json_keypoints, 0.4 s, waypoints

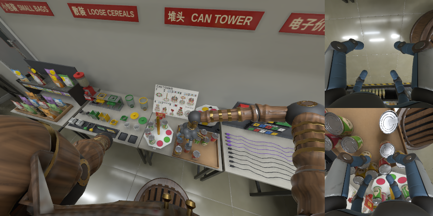R 512 -81 134, 0 0 -100, -26 96 0, 72, tips 0 -46 179, 45 0 179, 0 46 178, -46 1 179. L 79 782 27, 0 0 -100, 64 -77 0, 120, tips 0 70 179, 69 0 179, 0 -69 179, -69 0 179. Base. Camera 111 20 934, 63 15 -76, 23 -97 0
{"right": {"points": [511.8, -81.8, 253.5, 524.4, -125.8, 133.5, 500.2, -37.2, 133.6], "thumb": [0.0, -45.8, 178.7], "index": [45.5, -0.5, 179.0], "middle": [0.3, 45.7, 178.3], "ring": [-46.1, 0.5, 179.1]}, "left": {"points": [79.5, 782.3, 146.6, 124.3, 728.1, 26.7, 34.3, 835.4, 26.4], "thumb": [0.0, 70.2, 179.1], "index": [69.4, 0.0, 179.0], "middle": [0.0, -69.4, 179.1], "ring": [-69.4, 0.0, 179.0]}, "base": [0.0, 0.0, 0.000]}

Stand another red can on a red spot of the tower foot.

{"right": {"points": [431.4, -172.5, 228.9, 436.9, -218.1, 108.9, 425.4, -127.0, 108.9], "thumb": [0.0, -45.3, 178.7], "index": [45.3, -0.4, 179.0], "middle": [0.3, 45.9, 178.4], "ring": [-46.3, 0.5, 179.1]}, "left": {"points": [79.7, 782.4, 146.6, 124.6, 728.1, 26.7, 34.2, 835.8, 26.5], "thumb": [0.0, 70.0, 179.1], "index": [69.8, 0.0, 179.1], "middle": [0.0, -69.8, 179.1], "ring": [-69.8, 0.0, 179.1]}, "base": [-0.1, 0.0, 0.000]}
